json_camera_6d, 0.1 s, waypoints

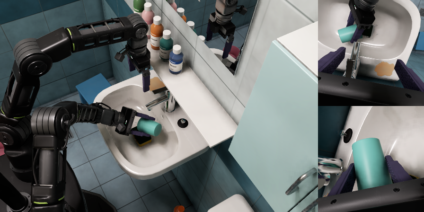R -44 91 1395, 80 23 55, -31 95 5, 64. L -79 -110 1256, -1 58 81, -48 -72 50, 110. Camera 2028, 1 -58 -81
{"right": {"position": [-0.044, 0.091, 1.395], "rotation": [0.510, 0.205, -0.835, -0.305, 0.951, 0.047], "gripper": 0.064}, "left": {"position": [-0.079, -0.110, 1.256], "rotation": [-0.875, 0.390, -0.288, -0.485, -0.716, 0.503], "gripper": 0.110}}

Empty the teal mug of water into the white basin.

{"right": {"position": [-0.044, 0.097, 1.385], "rotation": [0.480, 0.286, -0.829, -0.348, 0.930, 0.119], "gripper": 0.054}, "left": {"position": [-0.079, -0.110, 1.256], "rotation": [-0.875, 0.390, -0.288, -0.485, -0.716, 0.502], "gripper": 0.110}}
